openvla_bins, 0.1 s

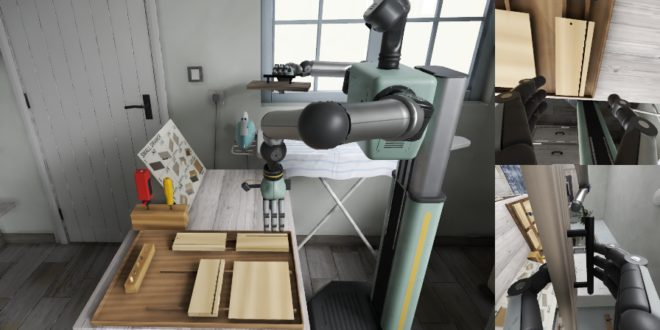R 138 -359 1432, -30 42 -85, -3 -90 -44, 47, tips 0 -34 145, 23 31 146, 0 31 146, -23 31 147. L 81 164 1082, 3 88 47, 1 -47 88, 98, tips 0 58 145, 23 -57 147, 0 -57 147, -23 -57 147. Base. Camera 725, -2 -91 -42

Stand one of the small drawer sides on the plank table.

128 128 128 128 128 128 66 128 128 128 128 128 128 128 128 128 128 128 128 127 129 126 125 129 129 199 128 128 128 128 128 128 128 128 128 128 128 128 128 128 128
